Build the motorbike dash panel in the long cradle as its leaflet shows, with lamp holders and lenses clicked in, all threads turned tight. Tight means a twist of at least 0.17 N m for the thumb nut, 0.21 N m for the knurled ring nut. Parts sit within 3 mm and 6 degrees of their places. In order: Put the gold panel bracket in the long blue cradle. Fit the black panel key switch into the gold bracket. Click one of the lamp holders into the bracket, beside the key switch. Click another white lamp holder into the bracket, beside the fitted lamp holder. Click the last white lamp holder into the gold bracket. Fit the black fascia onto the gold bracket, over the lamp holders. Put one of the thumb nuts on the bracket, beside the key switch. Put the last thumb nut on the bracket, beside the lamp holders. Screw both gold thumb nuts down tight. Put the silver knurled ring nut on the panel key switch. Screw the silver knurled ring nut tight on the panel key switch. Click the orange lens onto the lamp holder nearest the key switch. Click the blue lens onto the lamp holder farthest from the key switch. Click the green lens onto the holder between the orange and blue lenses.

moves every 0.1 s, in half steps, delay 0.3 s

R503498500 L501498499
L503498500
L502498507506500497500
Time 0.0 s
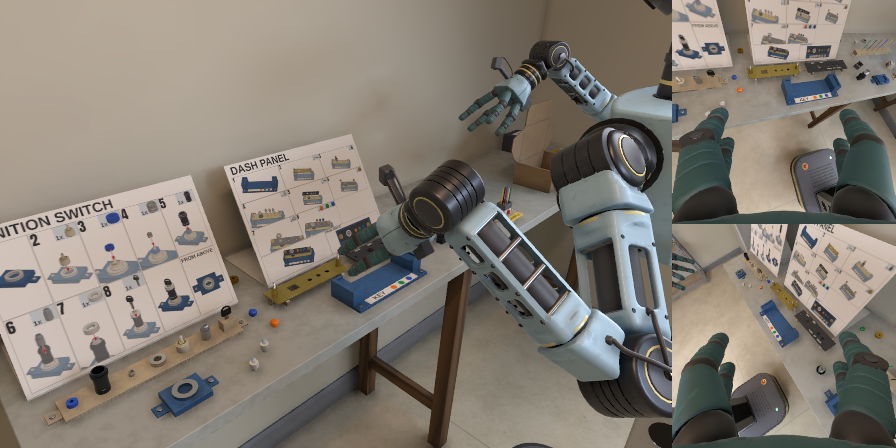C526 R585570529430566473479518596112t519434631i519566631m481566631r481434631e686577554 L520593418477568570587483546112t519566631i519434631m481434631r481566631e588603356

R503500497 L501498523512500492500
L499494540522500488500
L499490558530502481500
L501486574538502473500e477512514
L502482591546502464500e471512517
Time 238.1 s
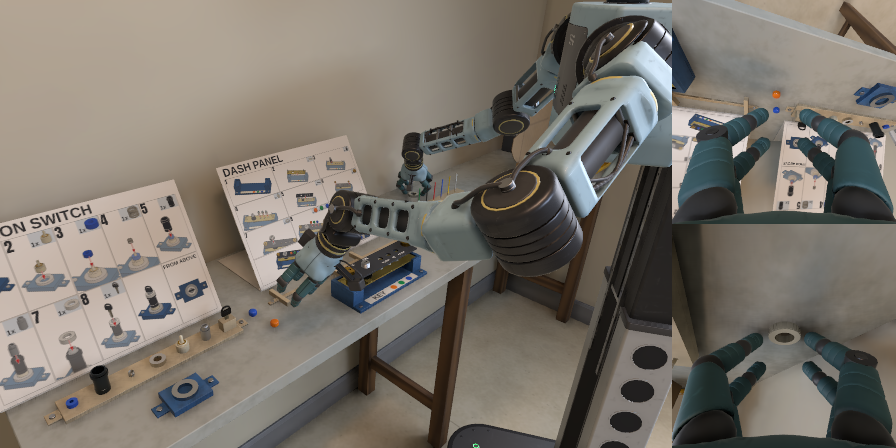C526 R567653633516582555404500528042t518471631i519529631m481529631r481471631e615572564 L482626438454584529448500415031t518524631i519476631m481476631r481524631e551556364

hold
R503500497
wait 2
R501500499
Rt500505500i500494500m500494500r500506500
Rt500511500i500488500m500488500r500512500
Rt500511500i500488500m500488500r500512500
Rt500511500i500488499m500490500r500510500
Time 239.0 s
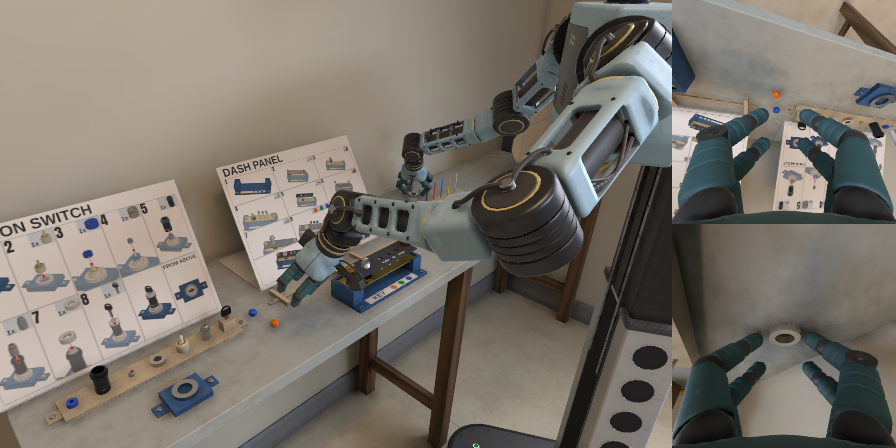C526 R567653633516582555404500528043t518471631i519529631m481529631r481471631e615572564 L482626438454584529448500415031t518524631i519476631m481476631r481524631e551556364

Rt500501499i500494498m500497499r500503499
hold
hold
Rt500504499i500491498m500498499r500503499
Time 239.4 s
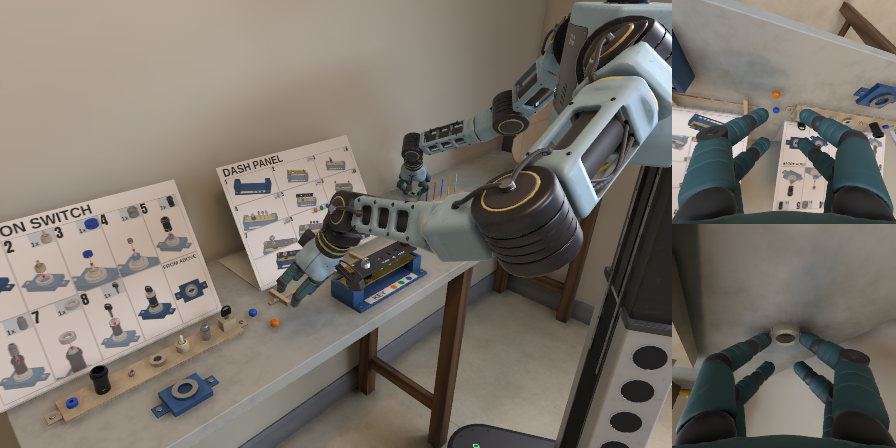C526 R567653633516582555404499528027t518480631i519524632m481518631r481483631e615572564 L482627438454584529448500415031t518524631i519476631m481476631r481524631e551556364

hold
hold
hold
R504466501500498500500
R506430500500494500500
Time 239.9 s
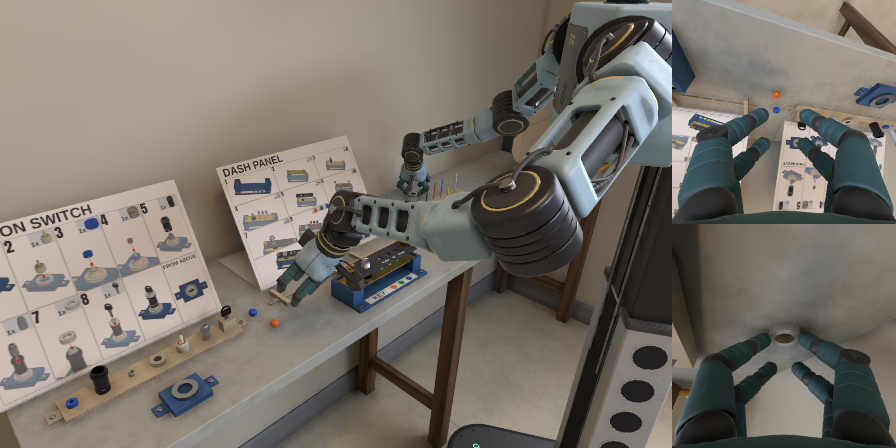C526 R567653633516582555404500528027t518479631i519523631m481515630r481485630e614572564 L482627438454584529448500415031t518524631i519476631m481476631r481524631e551556364

R504386501500478500500
R505360494500458500500
R497354468500440500500
R487366434500432500500e606416553
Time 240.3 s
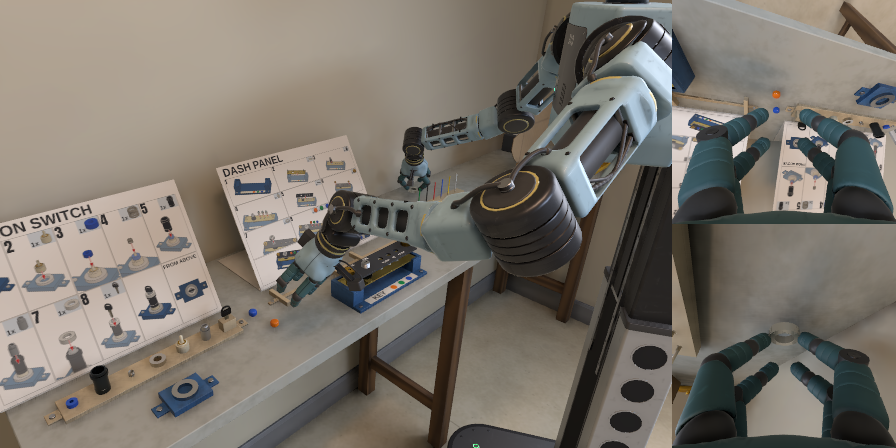C526 R567646633515582555403499526027t518479631i519522631m481515629r481486630e618572565 L482627438454584529447500415031t518524631i519476631m481476631r481524631e551556364

R470406392499432499500
R462444363500436497500
R455478347499440499500
R455492341500444500500
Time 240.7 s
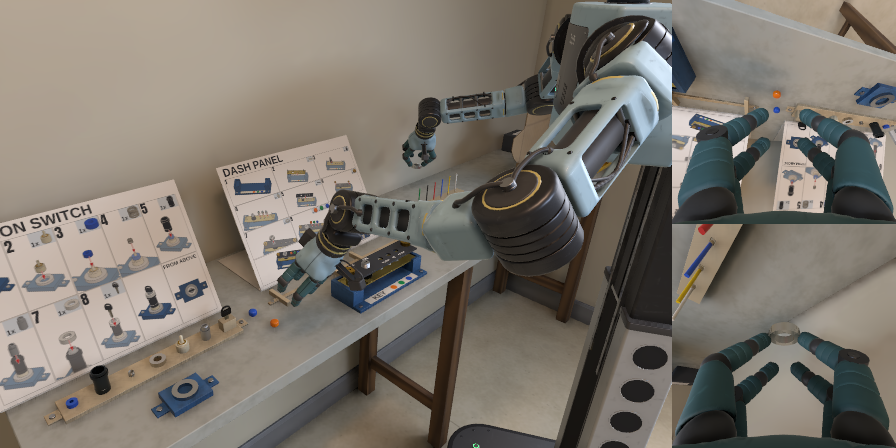C526 R566623627495582558400499493027t518479631i519522631m481515629r481486630e638562574 L482626438454584529447500415031t518524631i519476631m481476631r481524631e551556364

R455498341499444501500
R456498339499444501500
R455498341497444500500
R455498341497444500500
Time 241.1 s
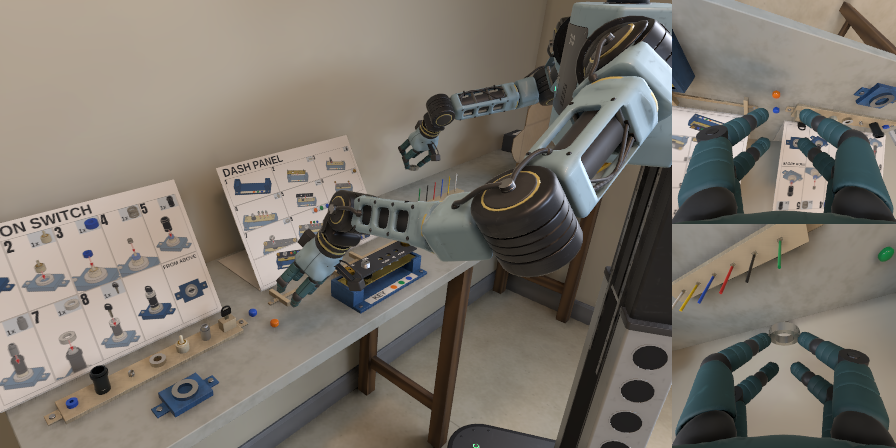C526 R558619602477582553409500459027t518479631i519522631m481515629r481486630e645556576 L482627438454584529448500415031t518524631i519476631m481476631r481524631e551556364

R455500341500446500500
R454500342499446501500
R454498342499446501500
R454498342499444501500
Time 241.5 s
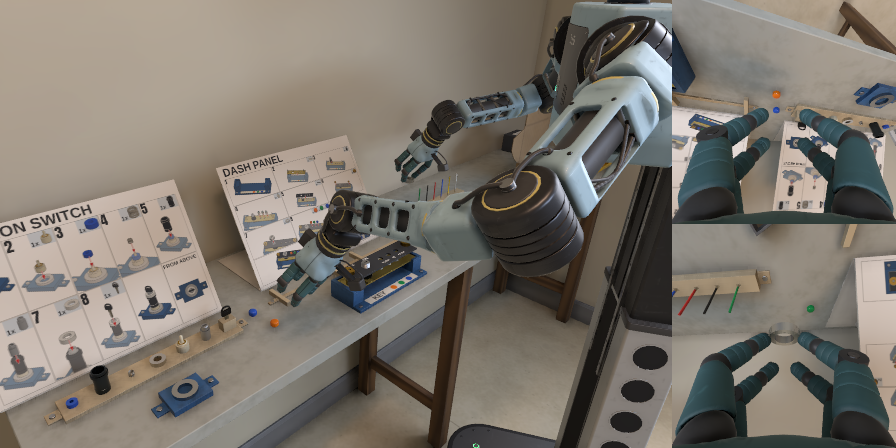C526 R550619575461582542426500433027t518479631i519522631m481515629r481486630e644560574 L482626438454584529448500415031t518524631i519476631m481476631r481524631e551556364

R454498342499444501500
R454498342499444501500
R454498342499444501500
R454498342500444500500
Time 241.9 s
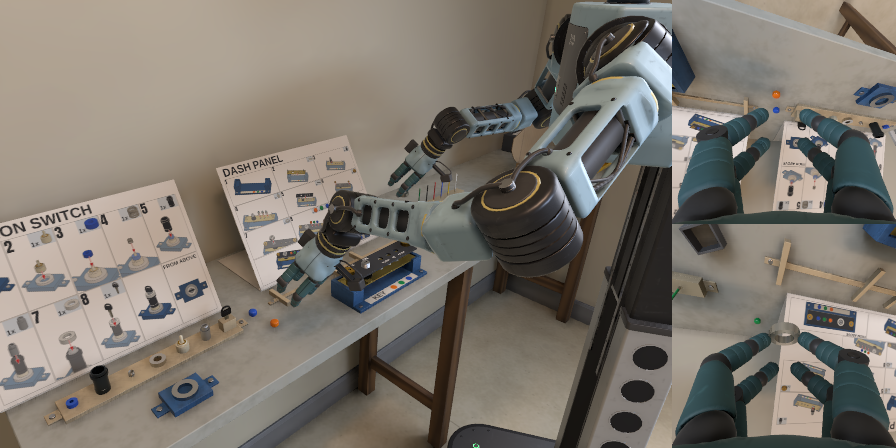C526 R541619548450582528451500413027t518479631i519522631m481515629r481486630e638569569 L482626438454584529448500415031t518524631i519476631m481476631r481524631e551556364

R454498342500444500500
R452498344499444501500
R453500350497440500500
R457502362497440500500
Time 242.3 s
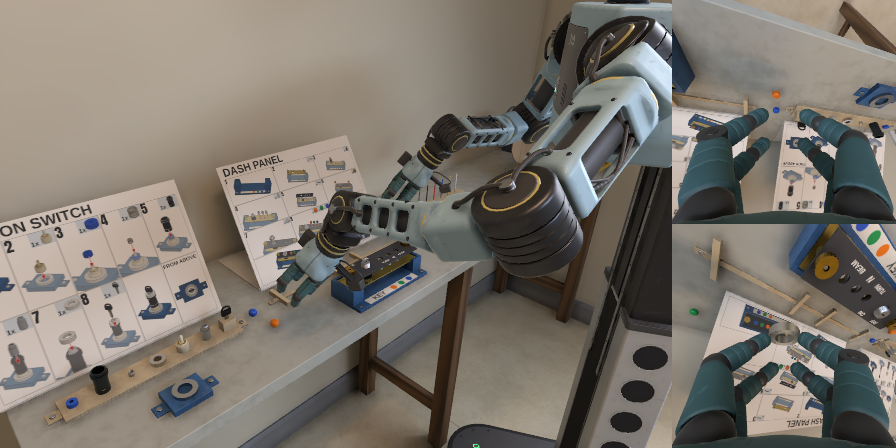C526 R533619521444582511481500402027t518479631i519522631m481515629r481486630e627577561 L482626438454584529448500415031t518524631i519476631m481476631r481524631e551556364

R469508391497454500500
R479514425499472501500
R489512458499486501500
hold
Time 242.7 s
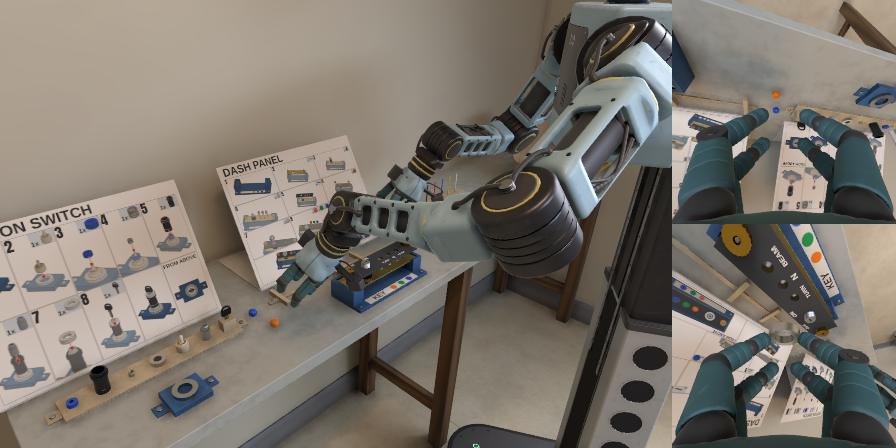C526 R525619495444582492514500401027t518479631i519522631m481515629r481486630e614581552 L482627437454584529448500415031t518524631i519476631m481476631r481524631e551556364

hold
hold
R503500503
hold
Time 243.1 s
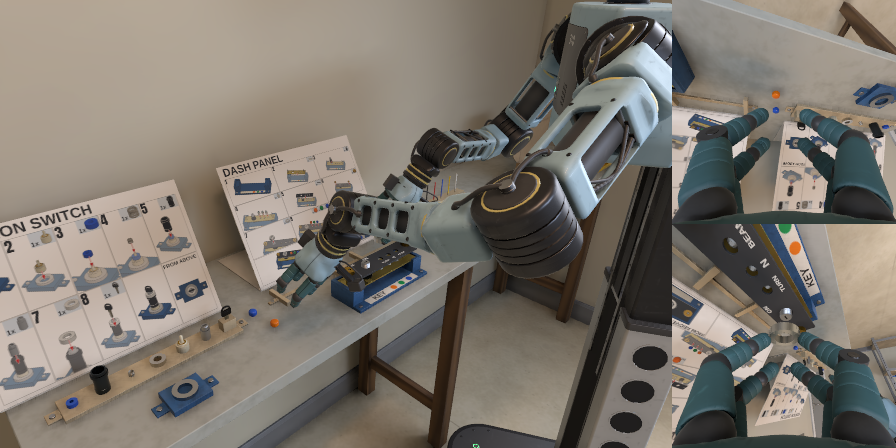C526 R523621487444582486523500403027t518479631i519522631m481515629r481486630e609582547 L482627437454584529448500415031t518524631i519476631m481476631r481524631e551556364

hold
R503500503
hold
R502500504
hold
R503500503
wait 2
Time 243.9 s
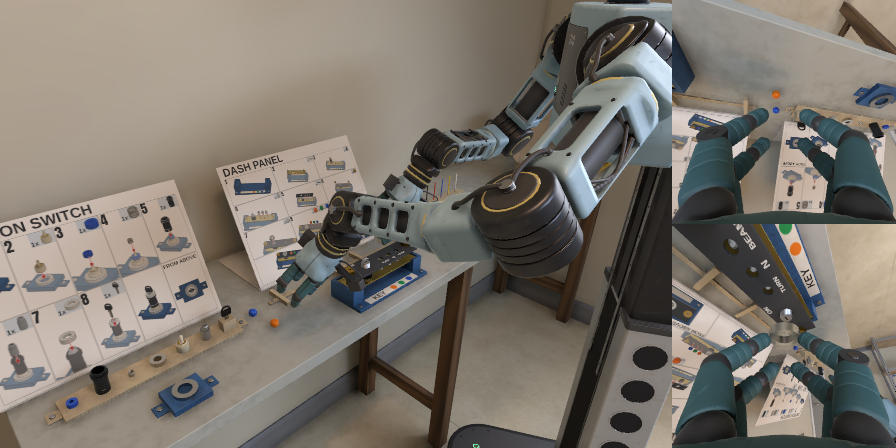C526 R523621488444582486523499403027t518479631i519522631m481515629r481486630e610582548 L482627438454584529448500415031t518524631i519476631m481476631r481524631e551556364

B500503497
B501510488
B503521474
B505533460
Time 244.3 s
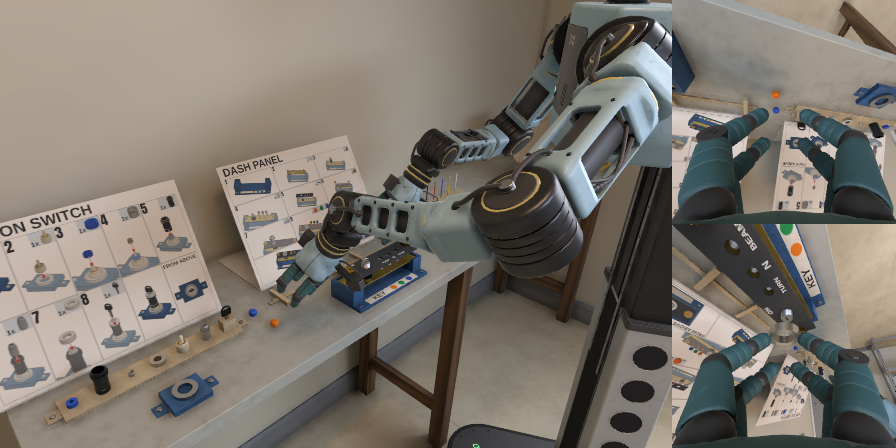C526 R523621488444582486523499403027t518479631i519522631m481515629r481486630e610582548 L482627438454584529448500415031t518524631i519476631m481476631r481524631e551556364

B507543448
B508551439
B509556433
B510559429
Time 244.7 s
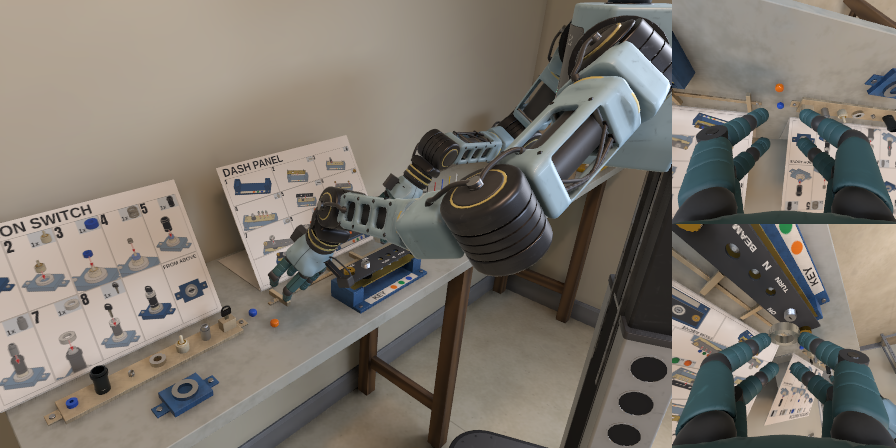C526 R523621489443582489517499401027t518479631i519522631m481515629r481486630e612582542 L478626441455584531442500419031t518524631i519476631m481476631r481524631e542556362

B511560428
B510558430
B509554435
B508547442
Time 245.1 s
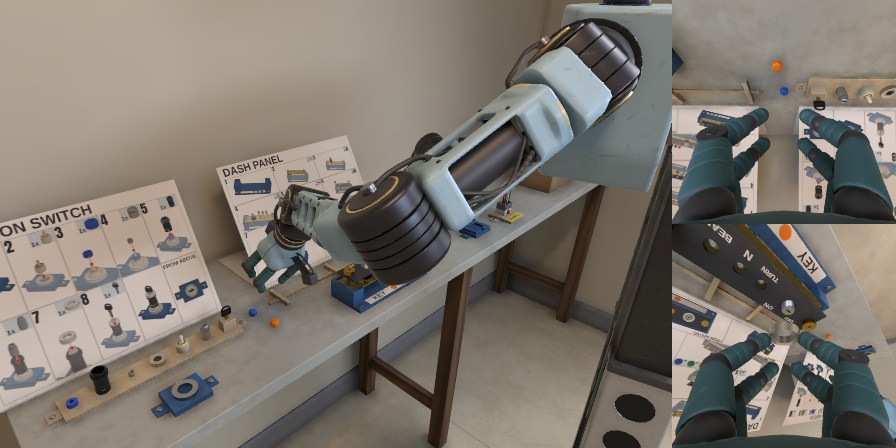C526 R519621487442582502496499400027t518479631i519522631m481515629r481486630e618582523 L465626450463584540426500433031t518524631i519476631m481476631r481524631e516556360

B506539452
B504529465
B502518479
hold
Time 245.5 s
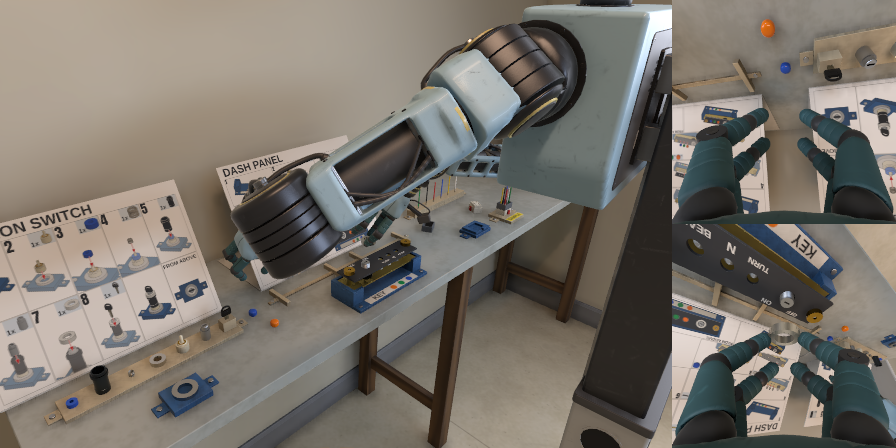C526 R516621487444582512479500402027t518479631i519522631m481515629r481486630e620582504 L457627459471584546416500446031t518524631i519476631m481476631r481524631e488556363

hold
hold
hold
hold
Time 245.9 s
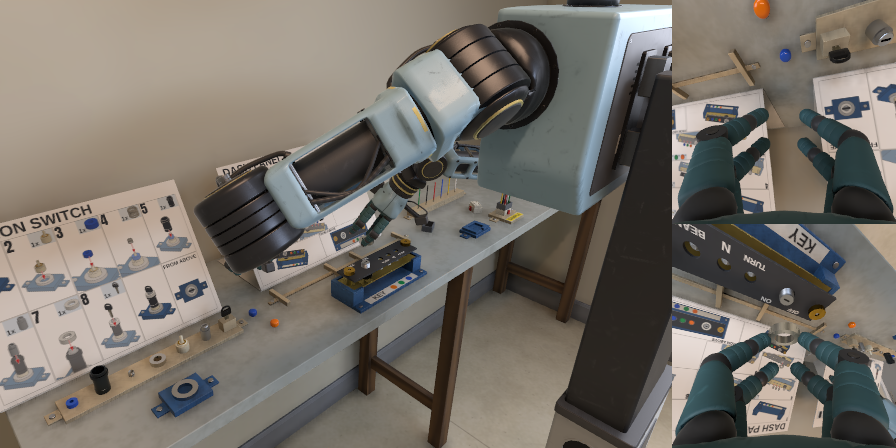C526 R515621487445582515472500404027t518479631i519522631m481515629r481486630e620582497 L454627463474584548412500452031t518524631i519476631m481476631r481524631e478556365

R498522493
R498546490
R500556492
R503550494
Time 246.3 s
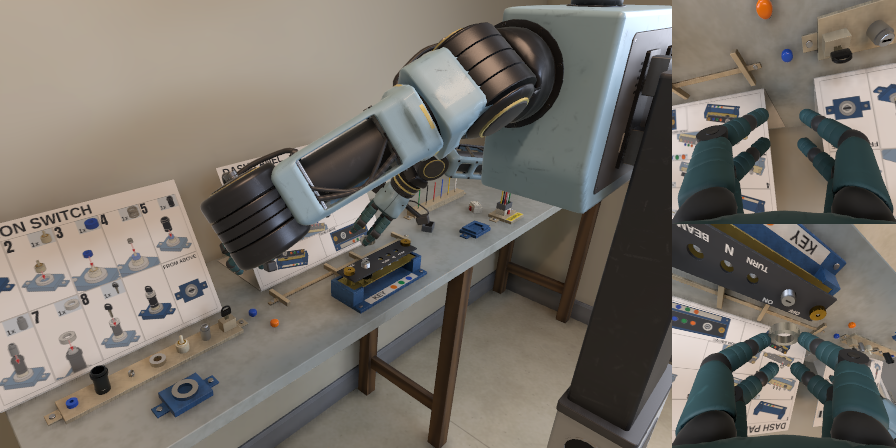C526 R515621487444582515473499404027t518479631i519522631m481515629r481486630e620582497 L454627464474584548413500452031t518524631i519476631m481476631r481524631e479556365

R504532498
R504518498
L503498500
hold
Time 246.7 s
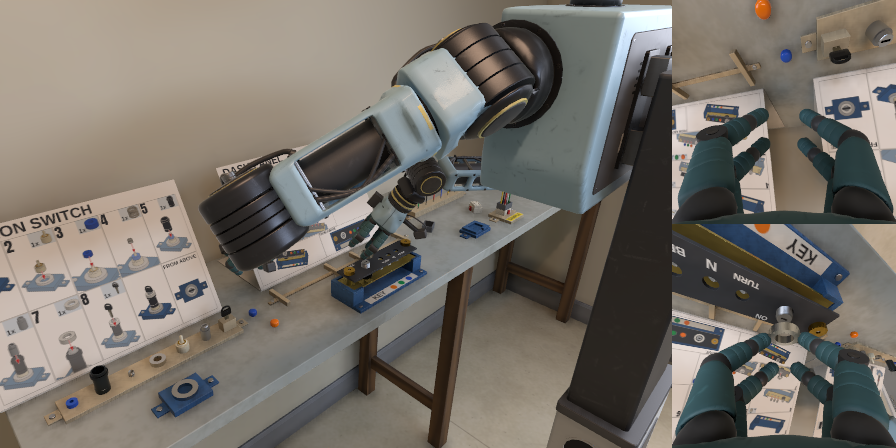C526 R514630486445582515473500404027t518479631i519522631m481515629r481486630e620583495 L454627463474584548412500452031t518524631i519476631m481476631r481524631e479556365

hold
R503504500
R503508500503500500500
R503510500
R501508499
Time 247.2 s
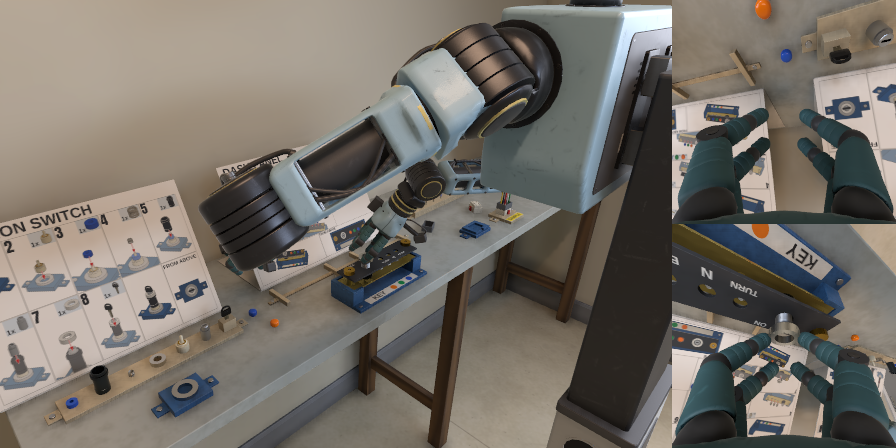C526 R515632486444582515473499404027t518479631i519522631m481515629r481486630e620584494 L454626463474584548412500452031t518524631i519476631m481476631r481524631e479556365

R501506499
R501506499
R503506500
hold
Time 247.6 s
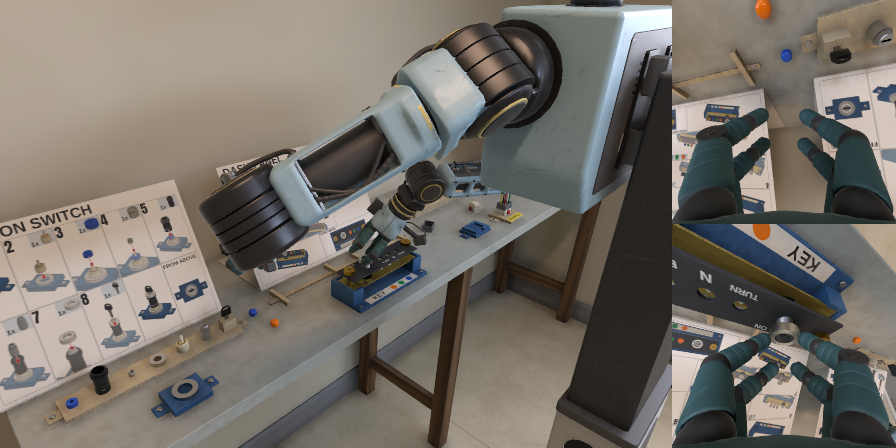C526 R515633486445582516472501404027t518479631i519522631m481515629r481486630e620584494 L454626464474584548412500452031t518524631i519476631m481476631r481524631e479556365

R503502500
hold
R503500500
R503500500
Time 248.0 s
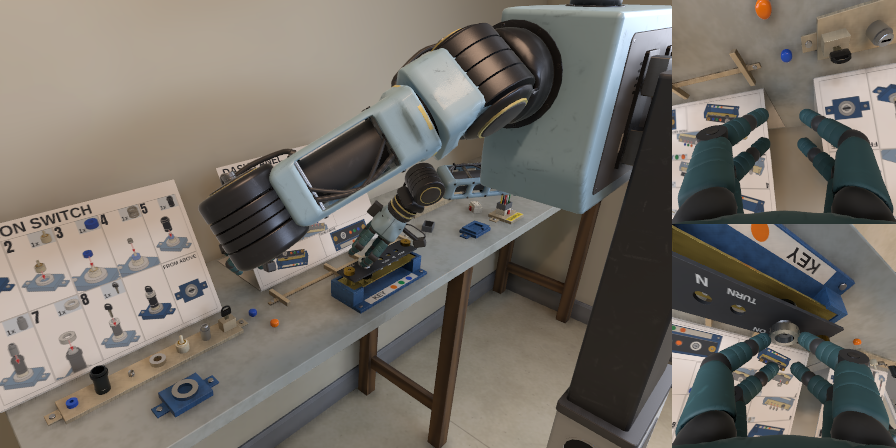C526 R514634486445582516473501404027t518479631i519522631m481515629r481486630e620584493 L454626463474584548412500452031t518524631i519476631m481476631r481524631e479556365

hold
hold
hold
R503502500
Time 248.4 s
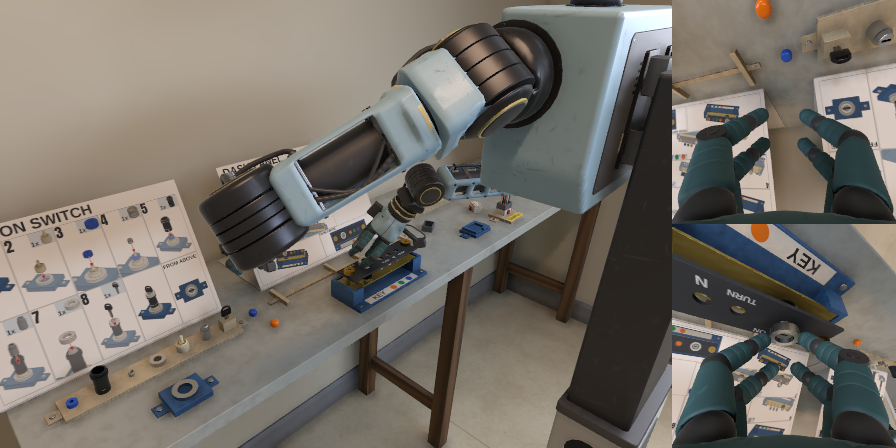C526 R514635486445582516473501404027t518479631i519522631m481515629r481486630e620584493 L454626463474584548412500452031t518524631i519476631m481476631r481524631e479556365

hold
R503504500
hold
R503504500
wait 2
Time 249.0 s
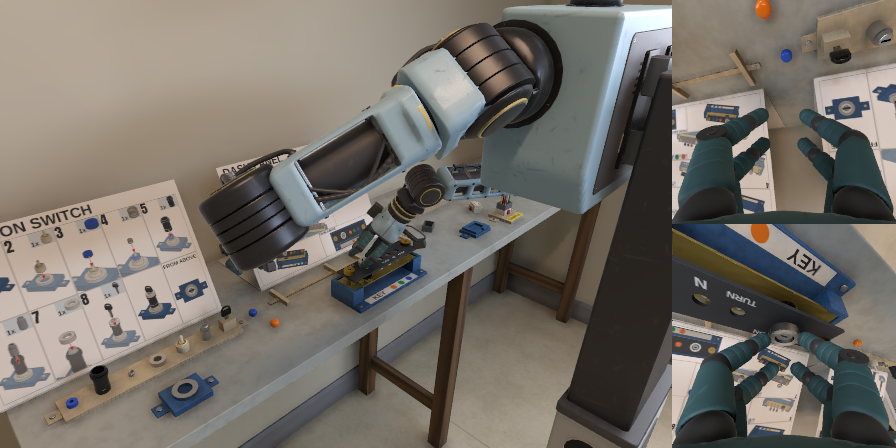C526 R514635486445582516473501404027t518479631i519522631m481515629r481486630e620584493 L454626463474584548412500452031t518524631i519476631m481476631r481524631e479556365

R503498500
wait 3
R503500500
hold
Rt500503499i500496499
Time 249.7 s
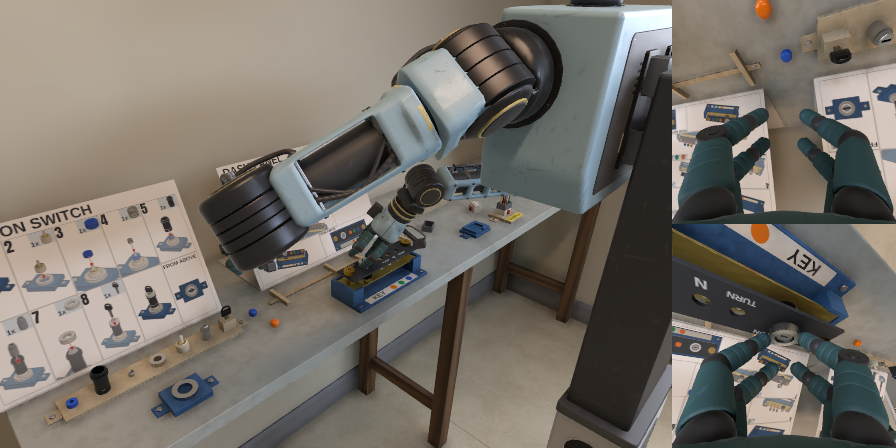C526 R514635486445582516473501404027t518479631i519522631m481515629r481486630e620584493 L454626463474584548412500452031t518524631i519476631m481476631r481524631e479556365

Rt500501500i500499500
Rt500498500i500502500m500502500r500498500
Rt500496500i500503500m500504500r500496500
Rt500493500i500506500m500509501r500490501
Rm500509501r500489501
Rt500498500i500502499m500508501r500491501
hold
Rr500497500
Rm500502500r500498500
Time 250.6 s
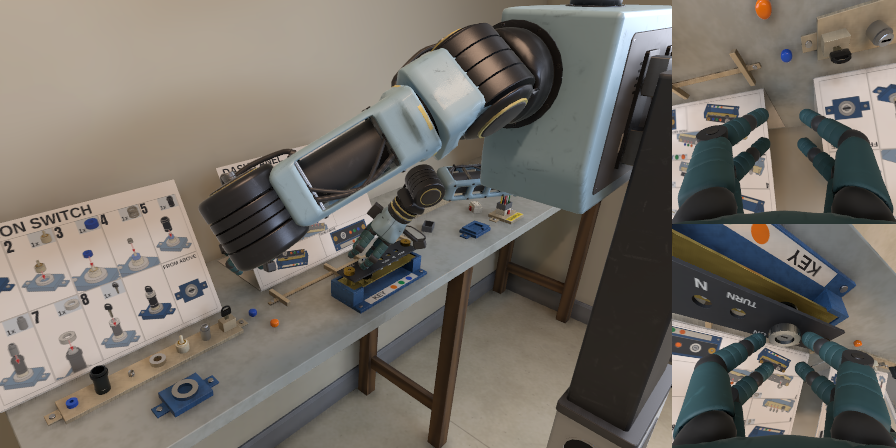C526 R515635486445582516473501404039t518473631i519527632m481522630r481479630e620584493 L454626464474584548412500452031t518524631i519476631m481476631r481524631e479556365

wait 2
R503498500
hold
R503492500
R503476500
R503464500
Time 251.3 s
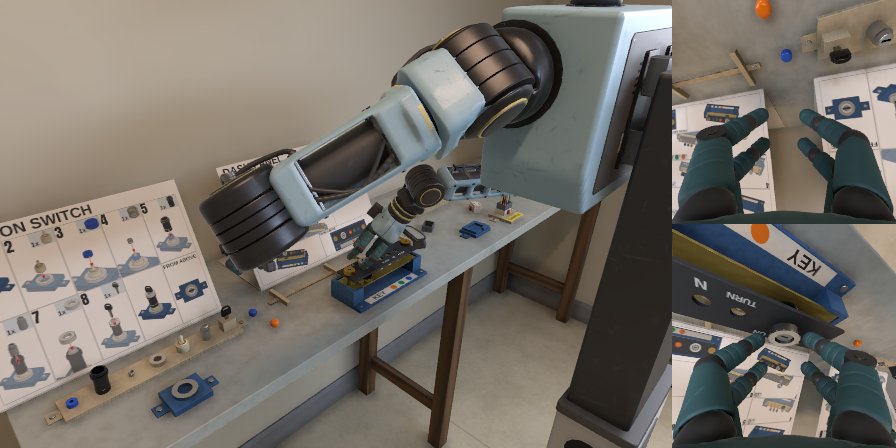C526 R515635486445582516473501404038t518473631i519527631m481527631r481473631e620584493 L454626463474584548412500452031t518524631i519476631m481476631r481524631e479556365

R503470500
hold
hold
hold
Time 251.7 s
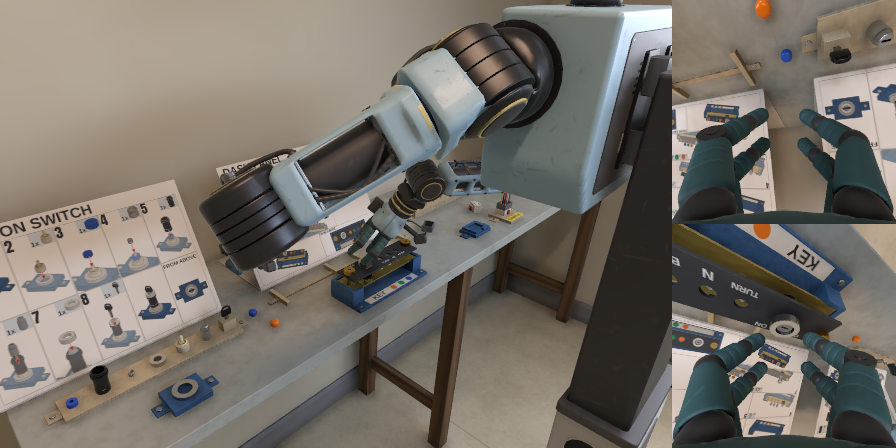C526 R515631486445582516473501404038t518473631i519527631m481527631r481473631e620584494 L454626463474584548412500452031t518524631i519476631m481476631r481524631e479556365

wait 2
R499492501495504485500t501498500i500502500m500502500r500498500
R494488503488506465500
R490496505480508444500
R488510505475510429500
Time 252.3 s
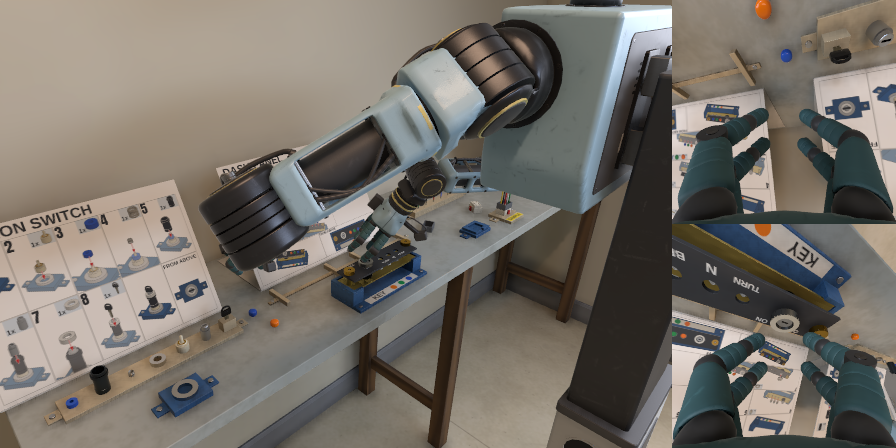C526 R515630486445582516473501404038t518473631i519527631m481527631r481473631e620583495 L454626463474584548412500452031t518524631i519476631m481476631r481524631e479556365

R489516503475508432500
R492512500480506444500
R499506499490504467500
hold
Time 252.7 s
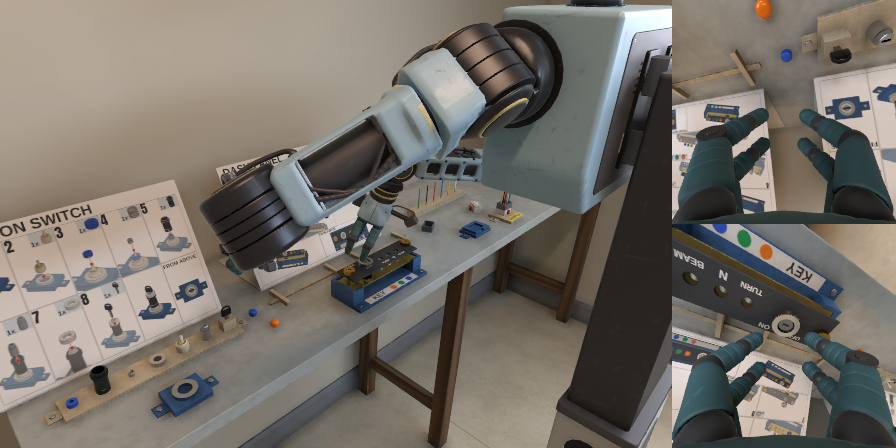C526 R513631487475596508467500405042t519471631i519529631m481529631r481471631e606581495 L454626464474584548413500452031t518524631i519476631m481476631r481524631e479556365

hold
R503498500
hold
hold
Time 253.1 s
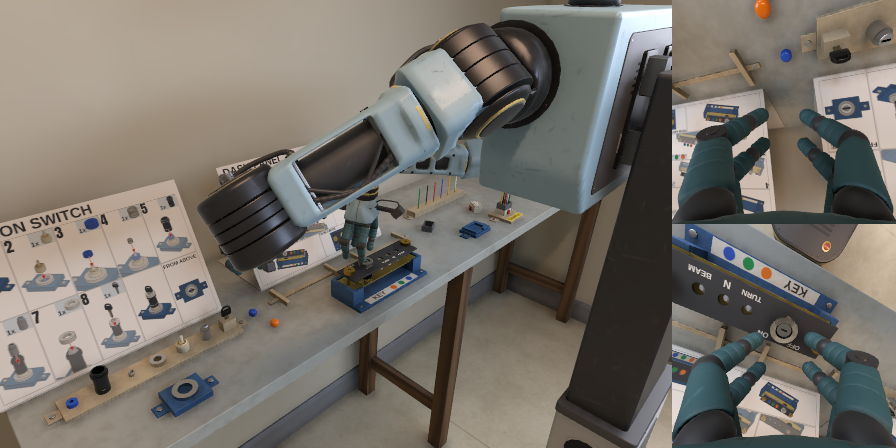C526 R513633487494600502465500406042t519471631i519529631m481529631r481471631e593577492 L454626463474584548412500452031t518524631i519476631m481476631r481524631e479556365

hold
hold
hold
R504512501
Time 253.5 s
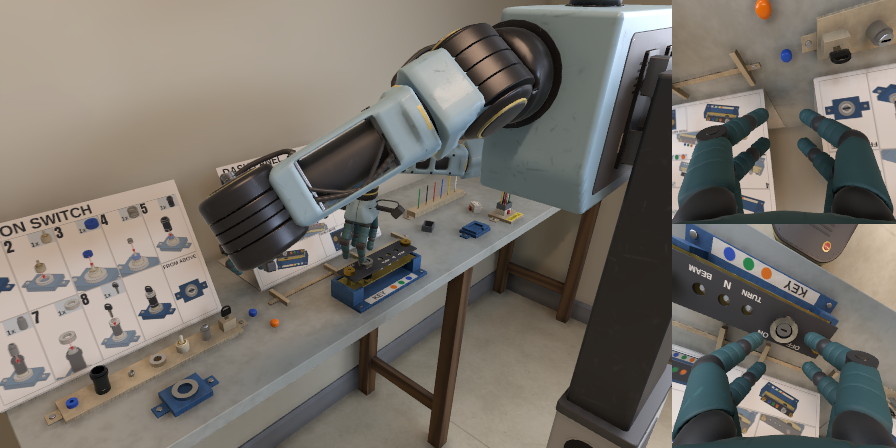C526 R513633487494600502465500406042t519471631i519529631m481529631r481471631e592577492 L454626463474584548412500452031t518524631i519476631m481476631r481524631e479556365

R503524500t500503500i500495500m500495500r500505500
R503530500t500502500i500498500m500498500r500502500
R503528500t500503500i500495500m500496500r500505500
R503520500t499500500i500501500m500501500r500499500
R503514500i500501500
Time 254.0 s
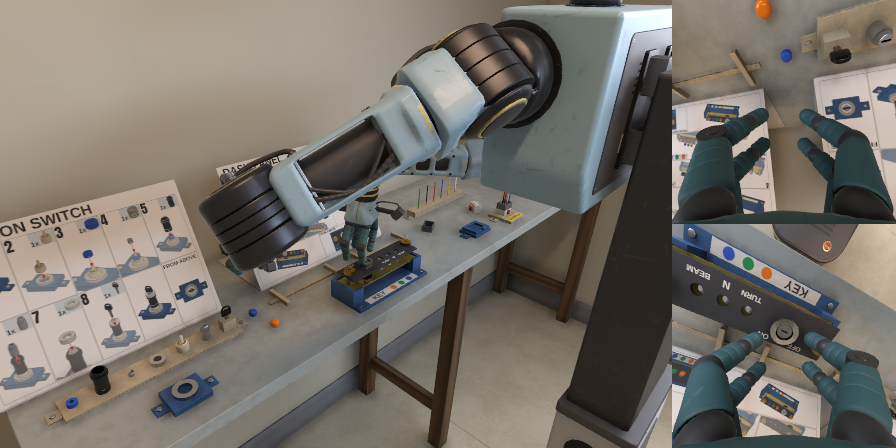C526 R513634487494600503465500406041t519471631i519528631m481528631r481472631e593577492 L454626463474584548412500452031t518524631i519476631m481476631r481524631e479556365

Rt500499500
hold
hold
R503498500t500501500i500498500m500498500r500502500
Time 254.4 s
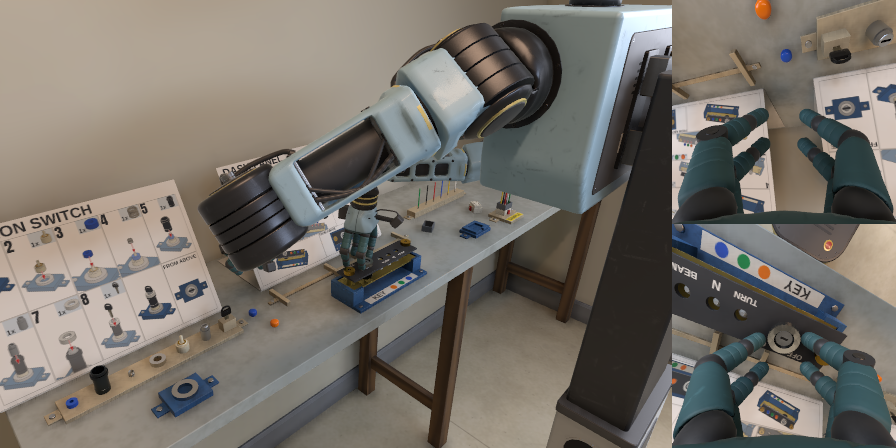C526 R513638487494600503465500406037t518473631i519526631m481526631r481474631e592578491 L454626463474584548412500452031t518524631i519476631m481476631r481524631e479556365

R503496500t500505499i500492499m500492499r500508499
R503494500t500509498i500487497m500487497r500514497
R504496501500506500500t500510498i500486496m500485496r500515496
R507496507500544500500i500489497m500490497r500510497
R512498511500588500500t500504500i500493499m500499501r500501501
R515498513500622500500
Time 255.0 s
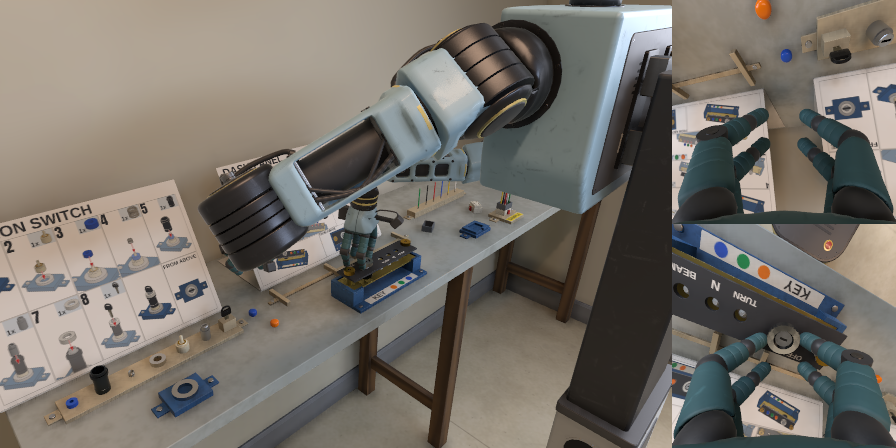C526 R513638487494600503465500406029t519477630i519522630m481521630r481479630e592578491 L454627464474584548412500452031t518524631i519476631m481476631r481524631e479556365

R518498510500636500500t500505499i500491498m500502501r500499501
R520498510500638500500t500506498i500489497m500498499r500502499
R522498506500638500500t500507497i500488496m500496498r500504498
R523498502501638501500t500508498i500487496m500495499r500505498
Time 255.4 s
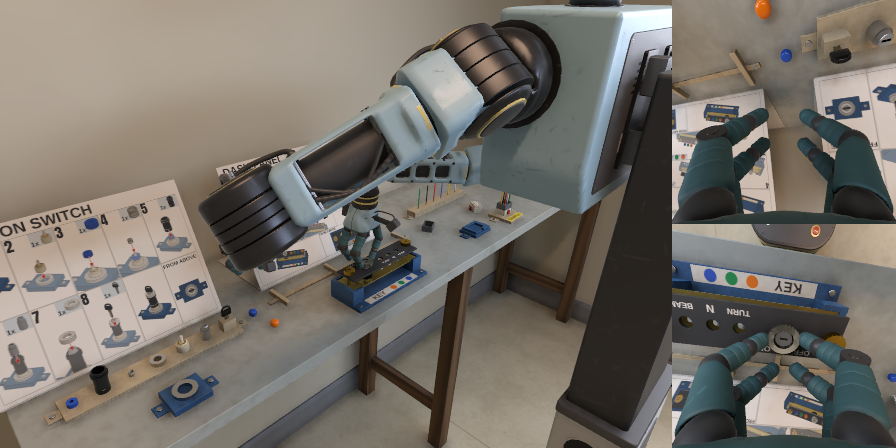C526 R514638488496600504431500427028t519478631i519522631m481514629r481486629e593579488 L454626464474584548412500452031t518524631i519476631m481476631r481524631e479556365

R522498496501638501500t500509498i500486496m500496499
R522498493501638501500
R519498491500630500500
R514498491500594500500e496504472
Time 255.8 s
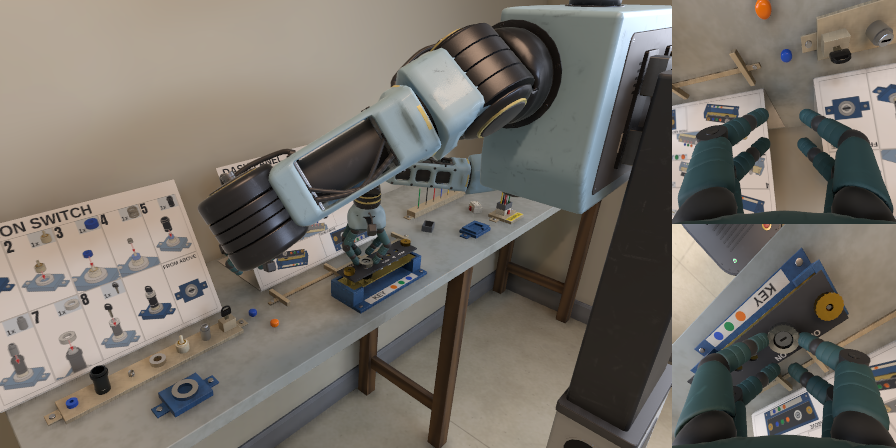C526 R517638490500600506400500500027t518478630i519521631m481511628r481489628e594583481 L454627463474584548412500452031t518524631i519476631m481476631r481524631e479556365

R508498494
R504498498
hold
R503498500500500500500
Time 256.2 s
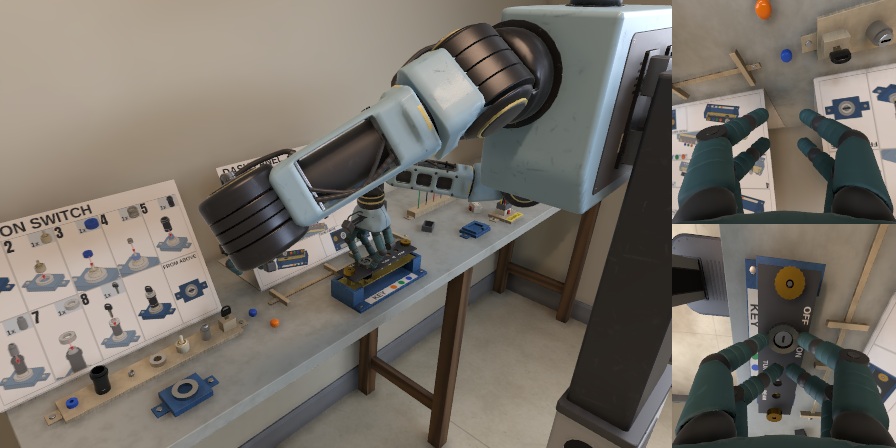C526 R520638489504600504427500568027t518478631i519521631m481509627r481491627e594585473 L454626463474584548412500452031t518524631i519476631m481476631r481524631e479556365

R503498500500508500500
R505498494500546500500e497498500
R508498488500588500500e499500501
R509498484500622500500e500500503
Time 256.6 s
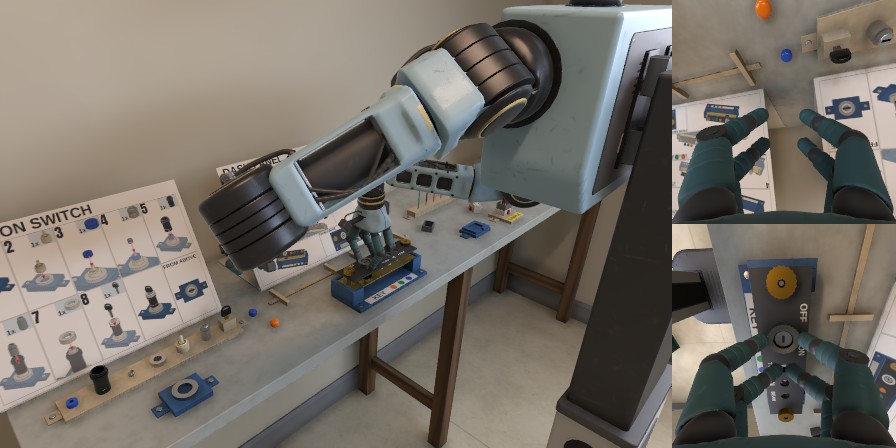C526 R520638488505600504432500574027t518478631i519521631m481509627r481491627e594585473 L454626464474584548412500452031t518524631i519476631m481476631r481524631e479556365

R507498480500634500500e500500503
R502498480500638500500e499498501
R499498480500638500500e499498499
R495498482500638500500e497498497
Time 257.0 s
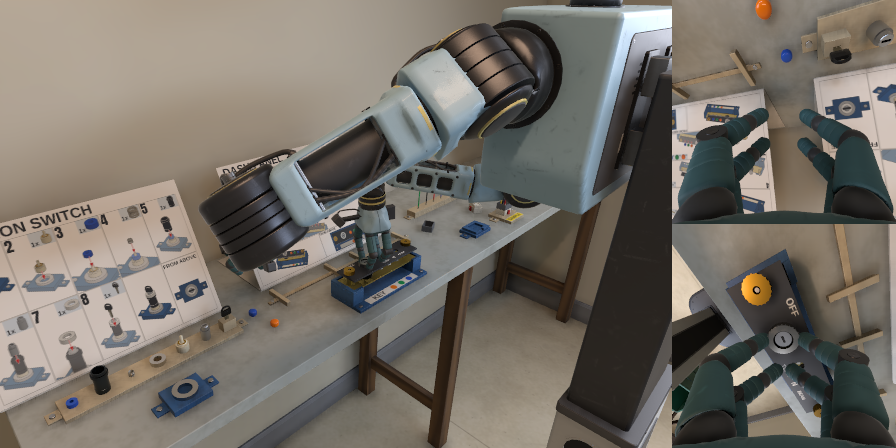C526 R521638486506600501476500597027t518478631i519521631m481509627r481491627e594585473 L454626463474584548412500452031t518524631i519476631m481476631r481524631e479556365

R492498482500638500500e497498500
R488498484500638500500e496498502
R487498488501632501500t500506498i500489496e496498504
R490498493501594501500t500502499i500496499e497498506
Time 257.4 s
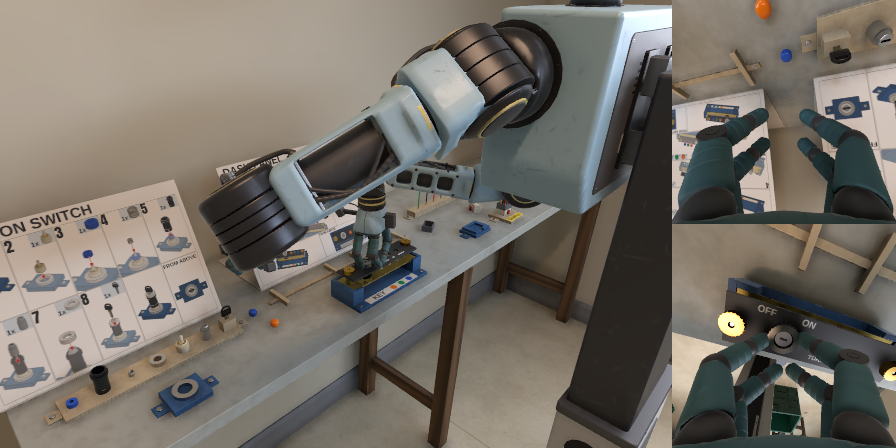C526 R521638483506600497545500589027t518478631i519521631m481509627r481491627e594585473 L454626463474584548412500452031t518524631i519476631m481476631r481524631e479556365

Rt500499500i500501500m500501500r500499500
Rt500497500i500503500m500503500r500497500
Rt500495500i500505500m500506501r500494501
R504496498500498500500t500494500i500505499m500512502r500488502
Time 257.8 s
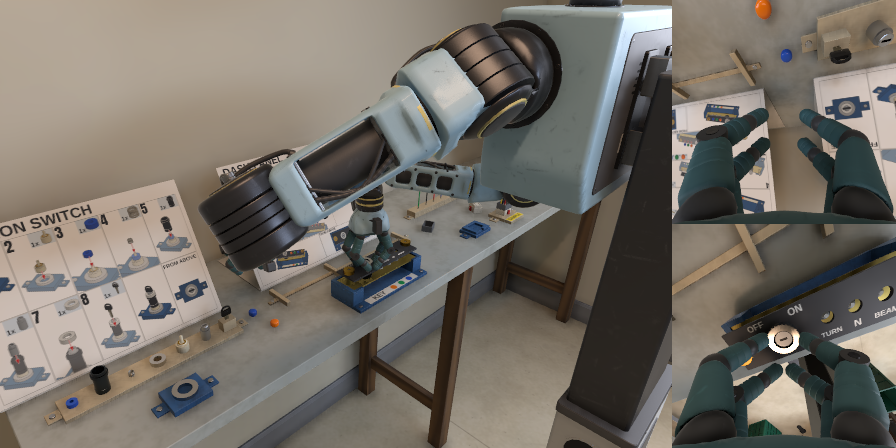C526 R518638481502600494595500530028t518478631i519522631m481509627r481491627e593584473 L454626463474584548412500452031t518524631i519476631m481476631r481524631e479556365

R506496500500490500500t500498500i500503500m500513503r500487503
R510498504500452500500i500501500m500511503r500489503
R515498508500410500500m500507502r500493502
R519500512500378500500m500504501r500496501
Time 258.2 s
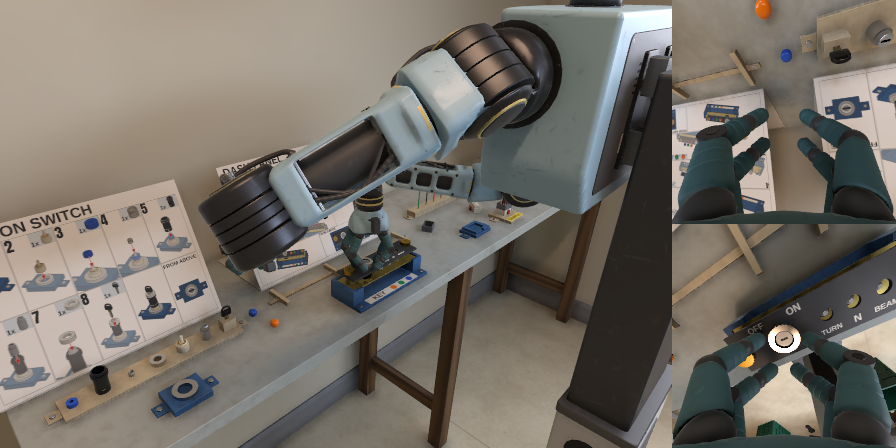C526 R518638481502600495596500528039t518472631i519527631m481517628r481483628e593584474 L454626463474584548412500452031t518524631i519476631m481476631r481524631e479556365

R516498515499366499500
R515500516499364499500m500502500r500498500e502482558
R509498519499362499500e499478558
R507498519499362501500e499476555
